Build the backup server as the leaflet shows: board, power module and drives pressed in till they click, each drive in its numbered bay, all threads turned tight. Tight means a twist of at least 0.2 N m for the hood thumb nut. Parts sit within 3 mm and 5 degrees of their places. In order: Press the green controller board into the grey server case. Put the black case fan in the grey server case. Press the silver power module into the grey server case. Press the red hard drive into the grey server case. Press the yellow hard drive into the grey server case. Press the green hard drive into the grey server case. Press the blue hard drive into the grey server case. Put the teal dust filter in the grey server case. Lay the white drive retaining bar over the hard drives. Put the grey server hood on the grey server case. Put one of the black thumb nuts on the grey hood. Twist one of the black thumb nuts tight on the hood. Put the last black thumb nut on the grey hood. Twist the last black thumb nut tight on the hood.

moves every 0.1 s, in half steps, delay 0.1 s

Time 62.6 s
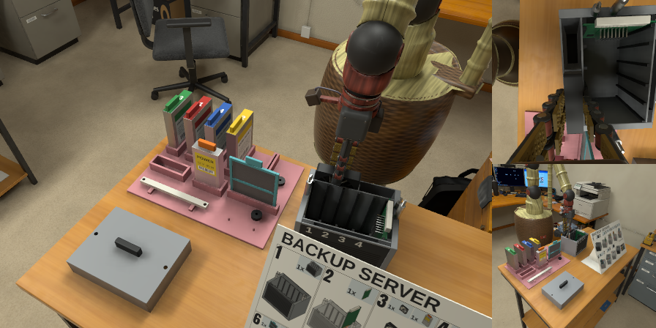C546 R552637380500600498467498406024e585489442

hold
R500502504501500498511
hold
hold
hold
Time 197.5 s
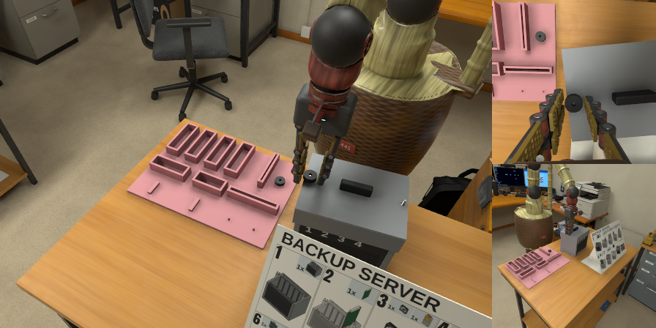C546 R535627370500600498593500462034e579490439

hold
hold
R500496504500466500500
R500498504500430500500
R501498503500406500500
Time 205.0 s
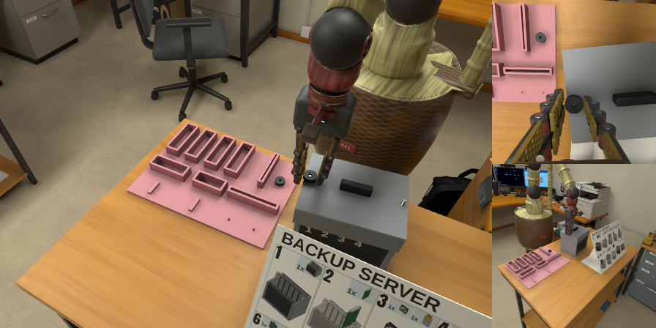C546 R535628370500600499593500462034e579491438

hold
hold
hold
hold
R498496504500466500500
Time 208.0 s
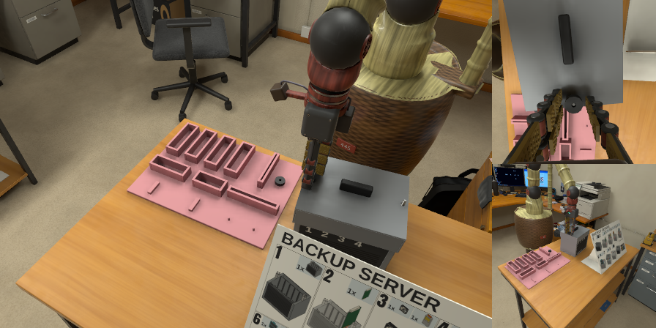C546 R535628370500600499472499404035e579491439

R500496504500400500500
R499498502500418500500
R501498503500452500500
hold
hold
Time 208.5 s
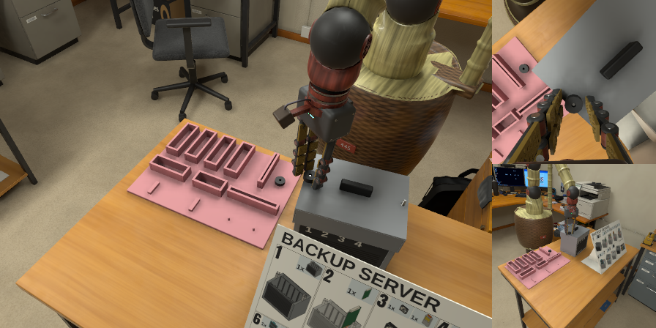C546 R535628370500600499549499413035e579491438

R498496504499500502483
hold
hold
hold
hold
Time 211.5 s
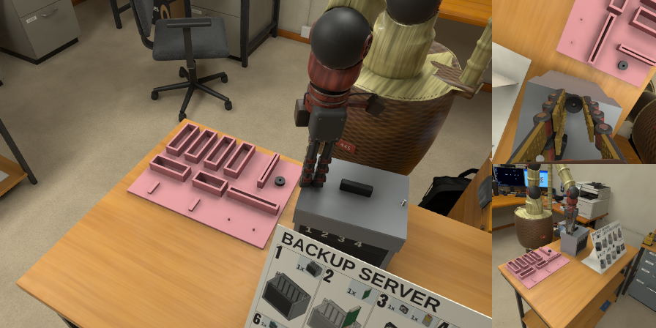C546 R535628370500600499511501599024e579491439

R501496503498612499500
R501496503500612500500
R501496503500610500500
R501496503500610500500
R501496503498610499500
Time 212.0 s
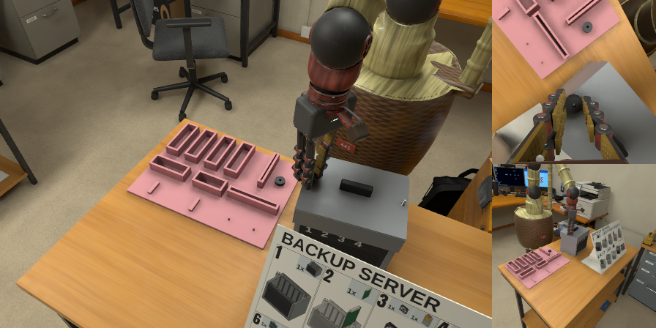C546 R535628370500600499591500541024e579491439

R501496503498600499500
R501496503500584500511
R501494503500550500500
hold
hold
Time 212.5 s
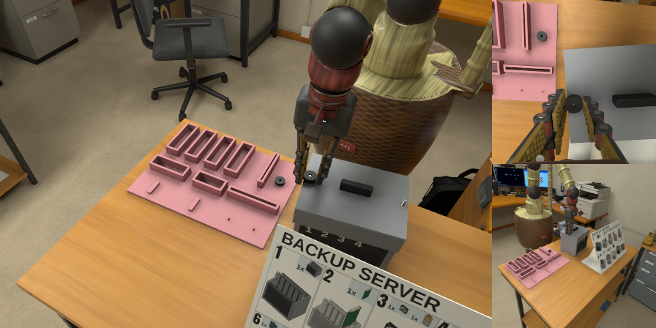C546 R535628370500600499593500463025e579491439

R499498502
hold
hold
hold
hold
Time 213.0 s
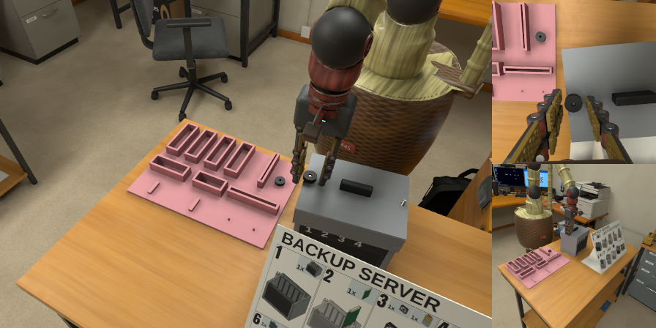C546 R535628370500600499593500463035e579491439

R500496504500472500500
R500496504500442500500
R501496503500416500500
R499498502500400500500
R499498502500392500500
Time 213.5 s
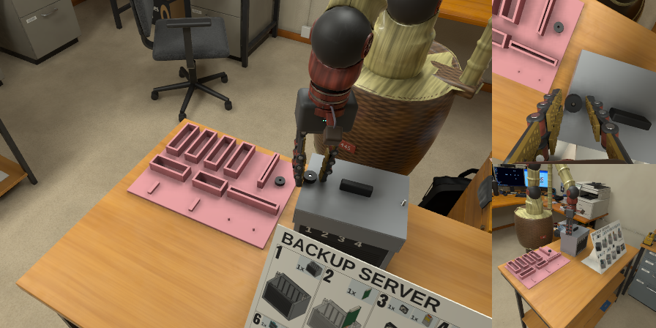C546 R535628370500600499600500510035e579491439

R500498504500390500500
R500496504500390500500
R500496504500390500500
R499496502500390500500
R499498502500388500500
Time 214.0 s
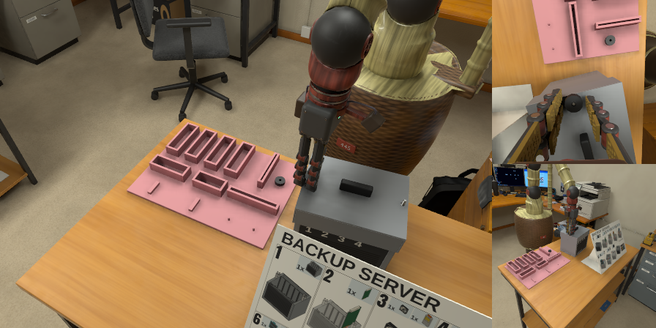C546 R535628370500600499543501590035e579491439

R499498502500388500500
R501496503500390500500
R500496504500390500500
R500496504500390500500
R500498504500390500500
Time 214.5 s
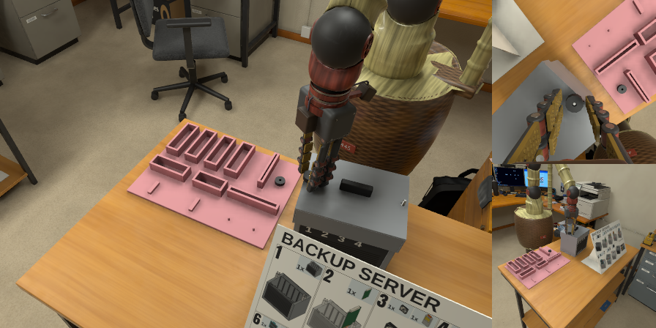C546 R535628370500600499444501583035e579491439

R499496502500390500500
R499496502500390500500
R499496502500390500500
R501498503500390500500
R501498503500390500500
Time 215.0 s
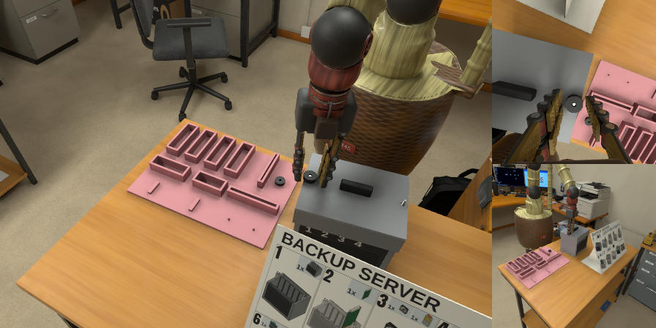C546 R535628370500600499400500495035e579491439

R500498504500390500500
R500496504498390499500
R499496502498388499500
R499496502499388502500
R501498503499390502500
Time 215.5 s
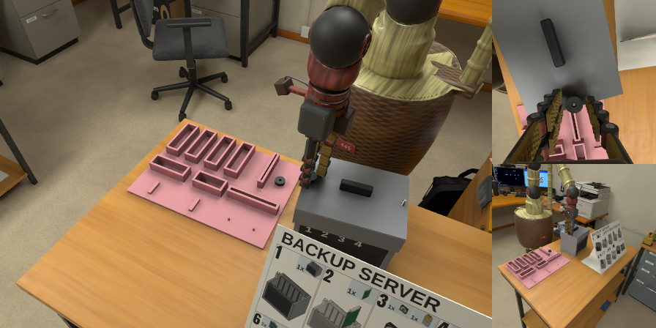C546 R535628370500600499453499412035e579491439

R501498503500390500500
R500496504500390500500
R498496504500392500500
R500496504500408500500
R501496503500430500500
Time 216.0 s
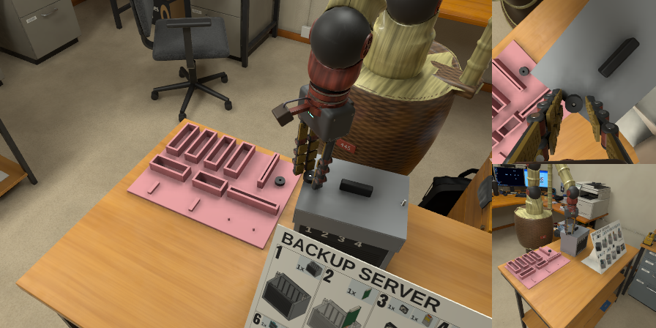C546 R535628370500600499550499413035e579491439

R501496503498460499500
R499498502
hold
R499498502500500500479
R501496503
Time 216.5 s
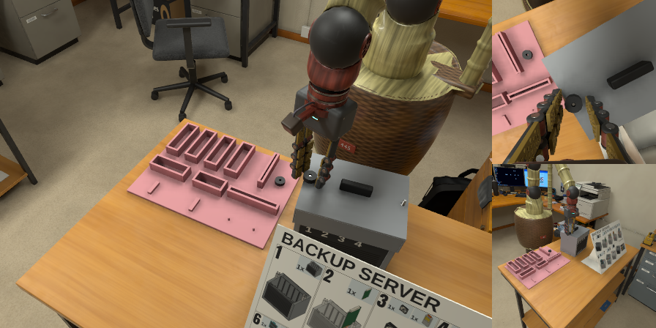C546 R535628370500600499570499428035e579491439

hold
R500496504
hold
hold
hold
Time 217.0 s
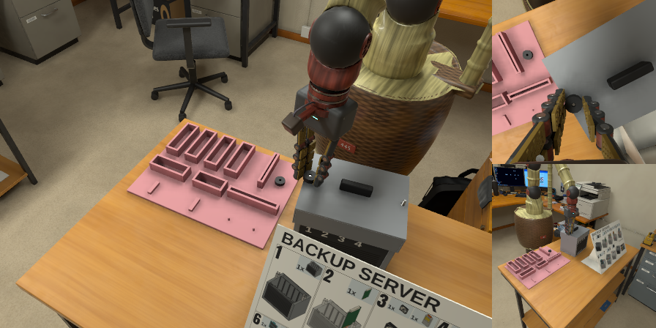C546 R535628370500600499570499429025e579491439

hold
hold
hold
hold
hold
R499496502499528502500
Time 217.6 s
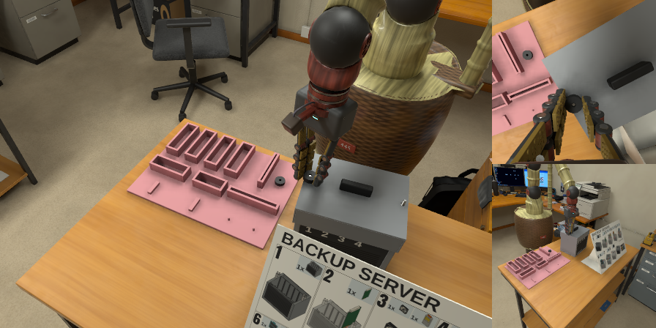C546 R535628370500600499570499429024e579491439

R499496502500558500500
R499496502500582500500
R499496502500598500500
R499496502500604500500
R501496503500606500500
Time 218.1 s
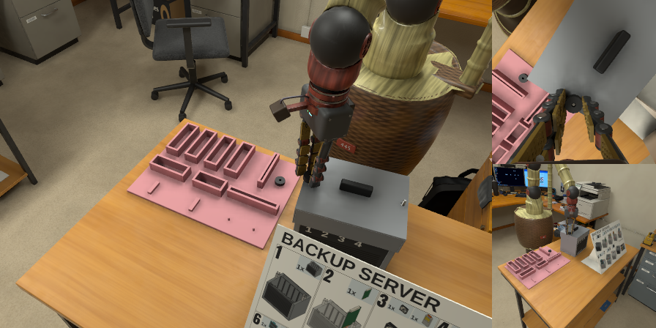C546 R535628370500600499520499402024e579491439

R501496503500606500500
R500496504500606500500
R500496504500606500500
R500496504501608498500
R500496504501608498500
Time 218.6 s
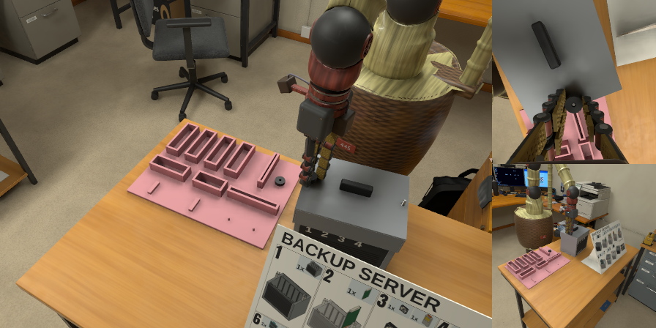C546 R535628370500600499429499429024e579491439

R501496503501606498500
R501496503501606498500
R501496503501606498500
R503496504498606499500
R503496504498606499500
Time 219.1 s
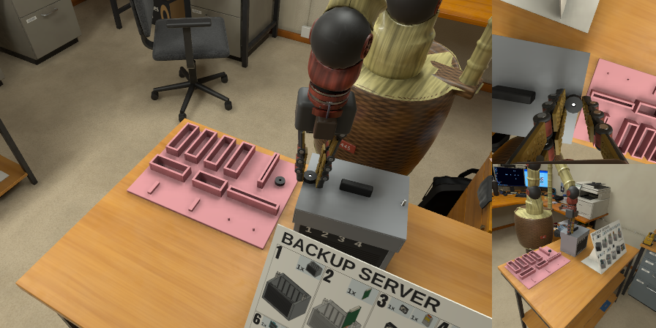C546 R535628370499600499402500521024e579491439

R503496504499606497500
R501496503501606498500
R501496503499608497500
R502496501498608499500
R502496501498606499500
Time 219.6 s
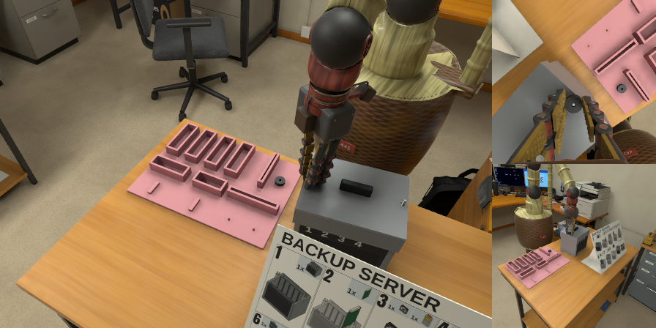C546 R535628370500600499464501593024e579491439

R502496501498606499500
R502496501498608499500
R502496501498608499500
R499496502498608499500
R498496504500606500500
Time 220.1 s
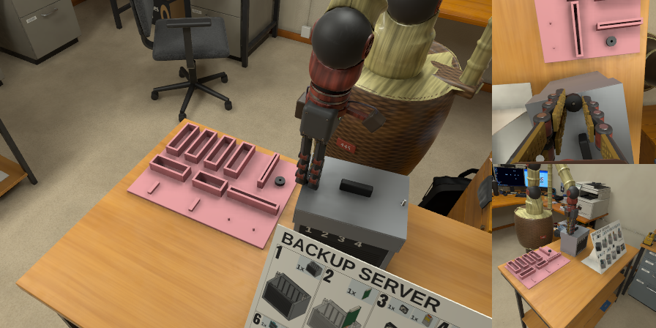C546 R536628370500600499558501581024e579491439

R498496504500592500500
R500496504500574500500
R500496504500546500500
R500496504
hold
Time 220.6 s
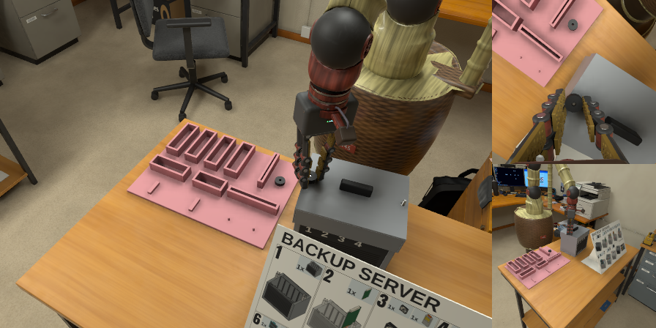C546 R535628370500600499597500523025e579491439

hold
R499496502500514500500
R499496502498528499500
R499496502498534499500
R499496502500534500500
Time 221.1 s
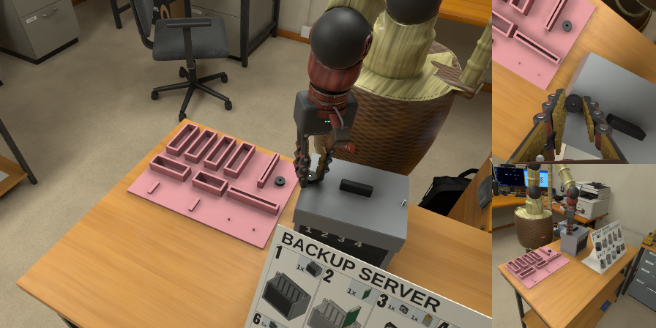C546 R535628370500600499599500513024e579491438

R499496502500522500500
hold
hold
R499496502499502502511
hold
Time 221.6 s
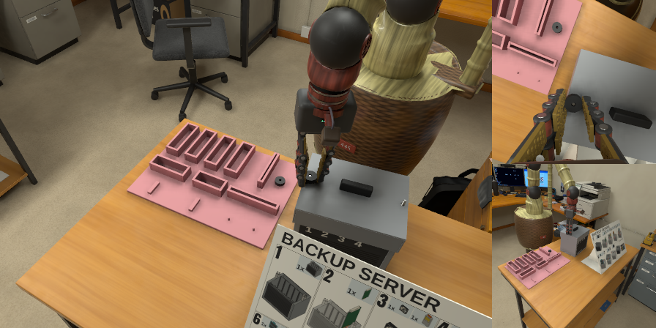C546 R535628370500600499600500498024e579491438

hold
hold
hold
hold
R502498505
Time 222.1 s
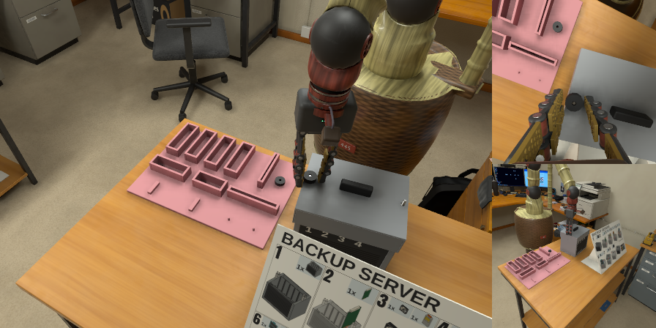C546 R535628370500600499600500497035e579491439

hold
hold
hold
R498470504
R499440506500498500500
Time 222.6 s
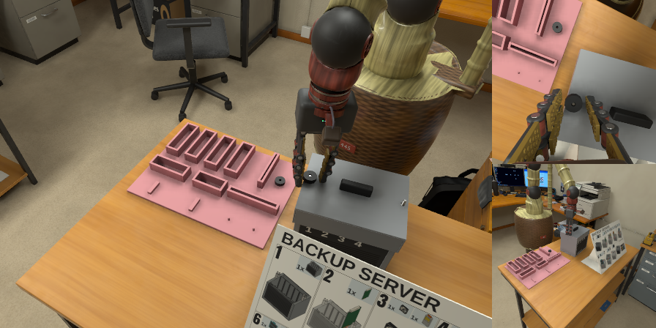C546 R535627370500600499600500497035e579491439

R497422514500488500500
R495424524500476500500
R492448530501468498500
R491480531501464498500
R490506533501460498500
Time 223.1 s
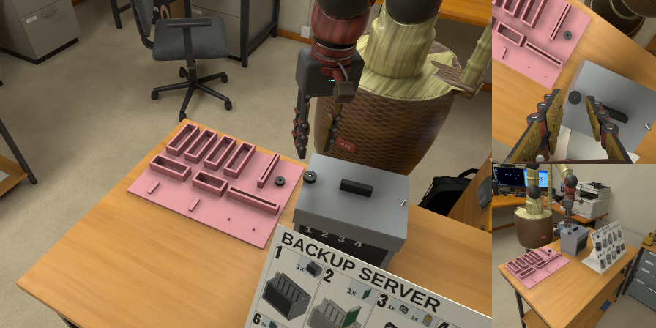C546 R534611375500600499599500516035e584485448

R492516534500460500500
R493524537502462501500
R494526535502462501500
R494530535500460500500
R492534534500460500500
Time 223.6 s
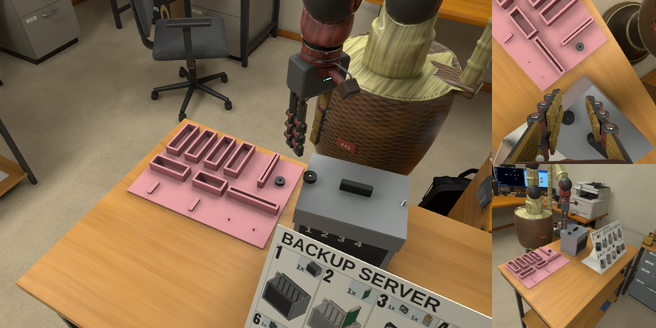C546 R532618384500600499586500551035e584485450

R491536536500462500500
R491536536500462500500
R492534534499462502500
R494536535499462502500
R492534534500462500500
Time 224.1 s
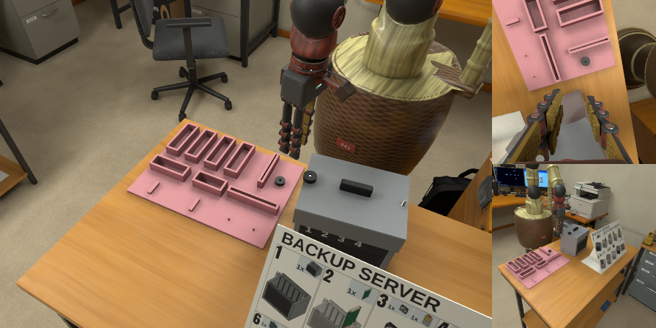C546 R530628392500600499562501578035e581487450

R492534534500460500500
R494538535500460500500
R494538535499462502500
R492544534499462502500
R492552534499462502500
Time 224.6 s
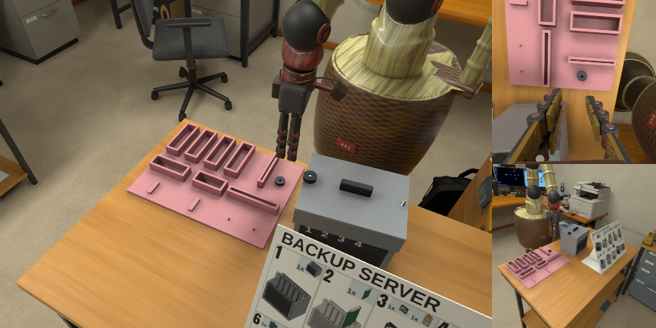C546 R528639401500600499530501595035e577490450

R495570529500468500500
R496580522500474500500
R498572513
R499550506499496502500
R503524504
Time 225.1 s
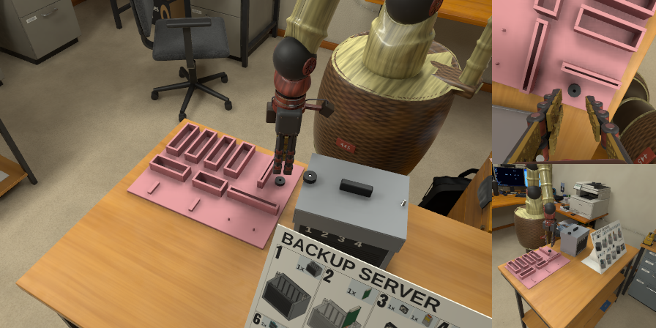C546 R526658406501600499508501600035e566498443

hold
hold
hold
R499498502
hold
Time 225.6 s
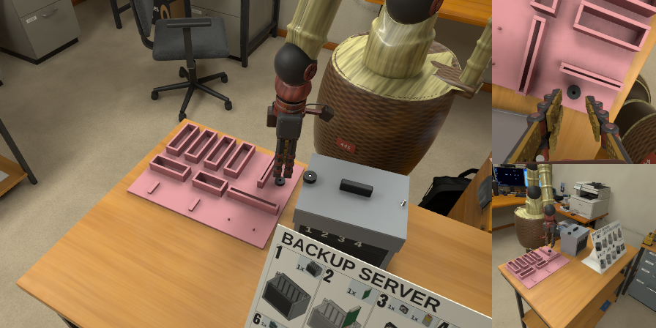C546 R526660406500600499508501600035e565500442

R499498502
R500498500
hold
hold
hold
R500514504500496500500
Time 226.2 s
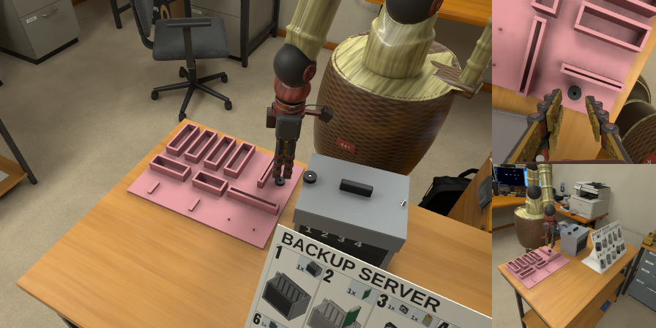C546 R526660406500600499508501600035e565500442

R500532504500494500500
R501540503500496500500
R500536500
R499532502499498502500
R501530503
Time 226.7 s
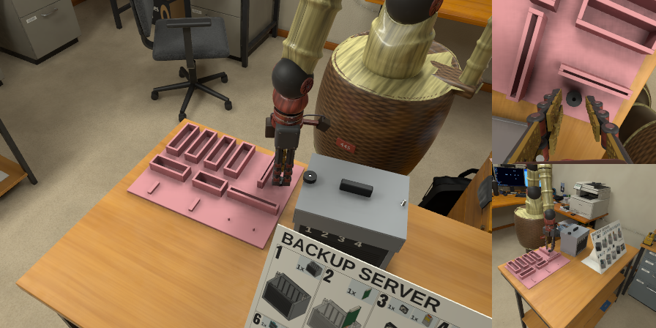C546 R526668406500600499505501600035e560505438

R501516503
hold
hold
R502496501500500500465
hold
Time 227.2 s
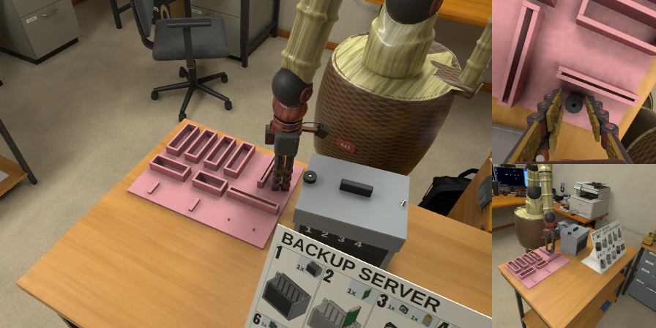C546 R526673406499600499504501600035e558508436

hold
R501498503
hold
hold
hold
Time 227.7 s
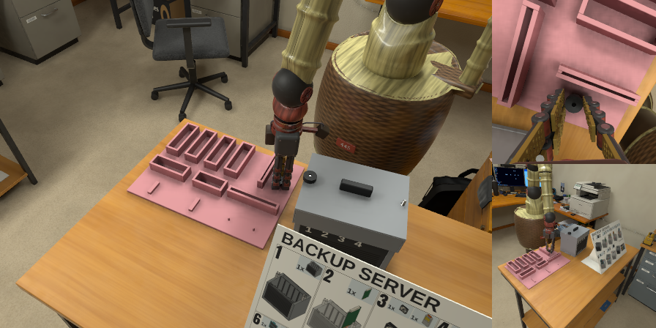C546 R526673406500600499504501600025e558508436

hold
hold
hold
hold
hold
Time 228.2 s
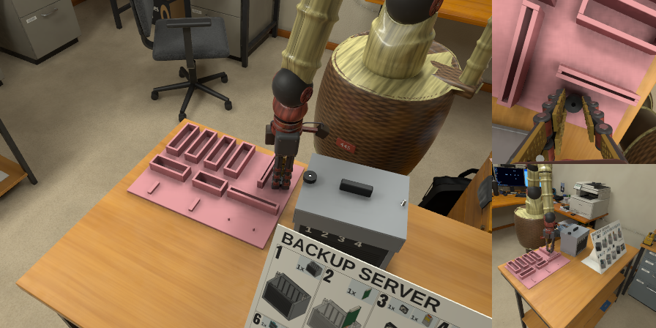C546 R526673406500600499504501600024e558508436

hold
hold
hold
R501496503
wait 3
R502484501
R502470501
R501452503
R501438503
R502416501500498500500
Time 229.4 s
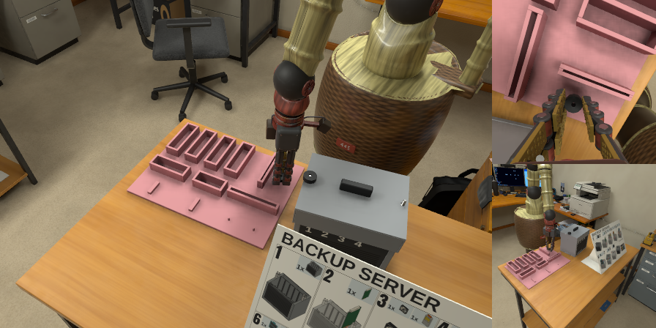C546 R526667406499600499504501600024e561504439

R505400498500494500500
R515396496501482498500
R525402495501472498500
R529418490501466498500
R533434487503462499500
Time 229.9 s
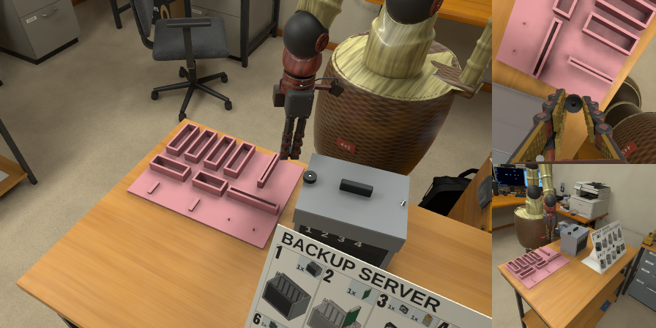C546 R529642405499600498492502600024e577490451

R533448487503460499500
R531454486501460498500
R531462486499462497500
R529464486499462497500
R530468488501462498500
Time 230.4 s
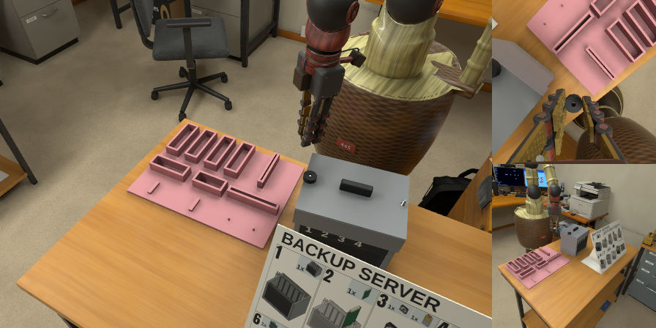C546 R538629401499600499458501591024e587485457

R529470486500462500500
R529474486500462500500
R528474485501462498500
R525474486499462497500
R526474484498462499500
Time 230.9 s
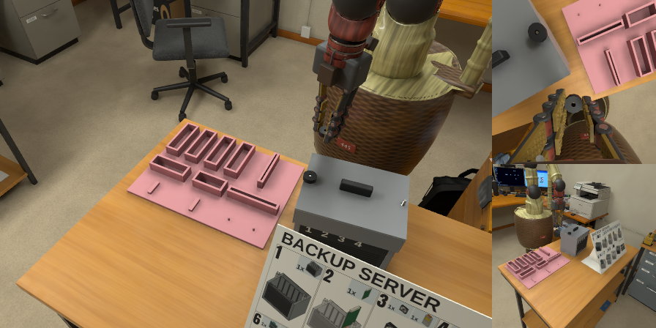C546 R546621397499600500428500570024e592482460

R528474485500462500500
R526474484500462500500
R524474483499462497500
R524474483499462497500
R523474480500462500500
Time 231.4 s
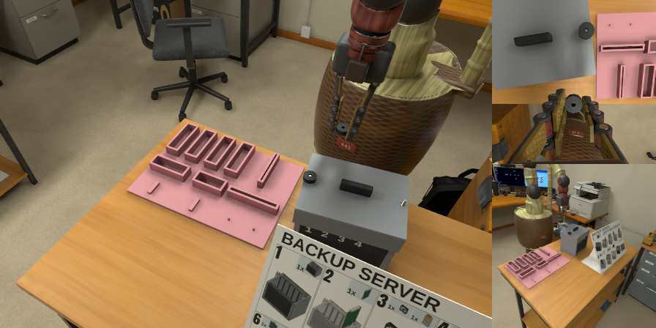C546 R553615392500600499408500540024e596481463

R523474480500462500500
R523474480498462499500
R521474479498462499500
R520474481500462500500
R521474479501462498500
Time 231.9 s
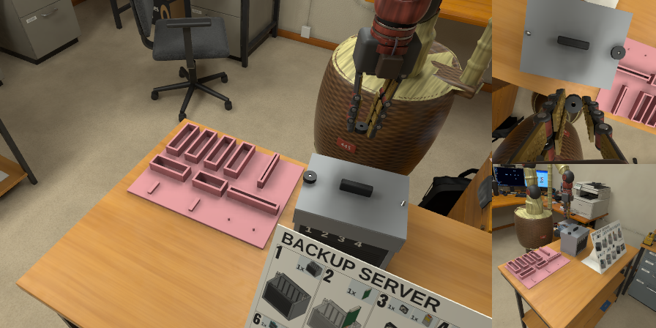C546 R560609386499600499400499505024e598480464

R521474479501462498500
R520474478498462499500
R520474478498462499500
R520474477500462500500
R519474476500462500500
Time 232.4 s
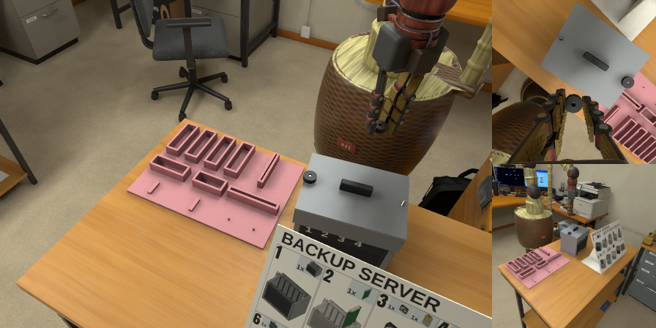C546 R565602379500600499405500469024e599479464

R517474475498462499500
R517474475498462499500
R516474477500462500500
R517476475500462500500
R516478472498464499500
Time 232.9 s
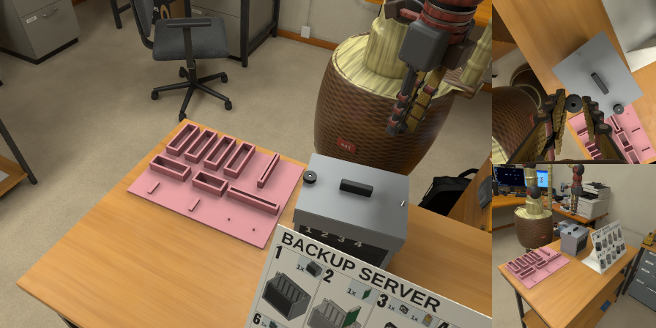C546 R570596372499600499422499437024e600479461

R515482474499462497500
R515486474500462500500
R513492473500462500500
R514496471498462499500
R514508471498462499500
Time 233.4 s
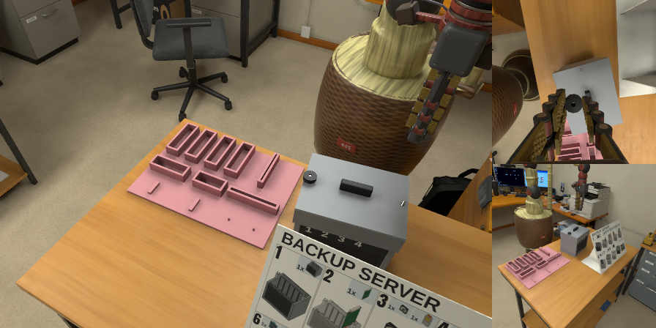C546 R575592363500600499449499414024e599479456

R511522472498464499500
R511552478500470500500
R509572482498478499500
R504568491498488499500
R500548500
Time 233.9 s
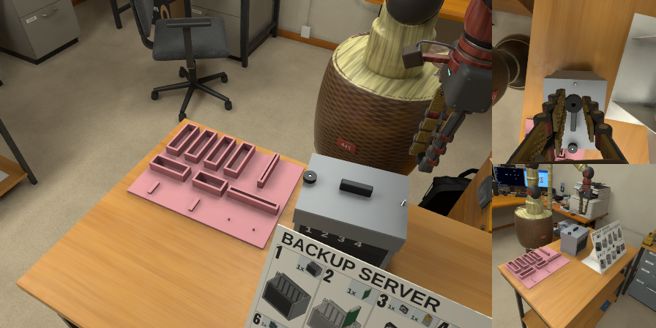C546 R578603356500600500477500403024e598483446

R499522506
hold
hold
hold
R499522502
